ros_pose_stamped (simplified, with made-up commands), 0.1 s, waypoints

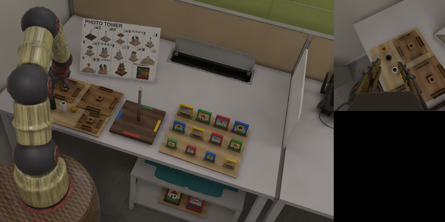R 488 438 151, 5 35 -94, 99 -15 -1, 54. Base. Camera -362 -629 1454, 60 32 -73, 56 -82 9
pose: {position: {x: 0.4877, y: 0.4376, z: 0.1511}, orientation: {x: -0.747, y: -0.640, z: -0.133, w: 0.119}}
gripper: {position: 0.0544}
base: {forward: 0.0000, left: 0.0000, turn_left: 0.000}

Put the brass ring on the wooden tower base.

pose: {position: {x: 0.4705, y: 0.5111, z: 0.1266}, orientation: {x: -0.723, y: -0.663, z: -0.139, w: 0.133}}
